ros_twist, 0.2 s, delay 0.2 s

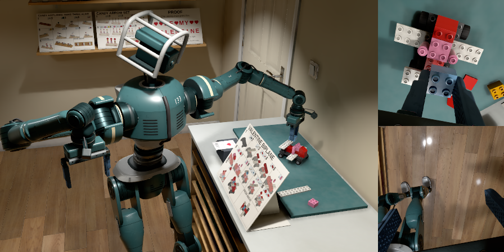R 330 -381 417, 0 0 -100, -2 -100 0, 110. L 121 738 144, 1 0 -100, 35 -94 1, 30. Base. Camera 1366 -686 1136, -75 48 -46, 53 85 1

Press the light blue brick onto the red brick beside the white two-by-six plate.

right_twist: {linear: {x: 0.000, y: 0.000, z: 0.000}, angular: {x: 0.00, y: 0.00, z: 0.00}}
right_gripper: {position: 0.110}
left_twist: {linear: {x: -0.006, y: 0.002, z: -0.059}, angular: {x: 0.00, y: 0.00, z: 0.00}}
left_gripper: {position: 0.021}
cmd_vel: {linear: {x: 0.000, y: 0.000}, angular: {z: 0.00}}
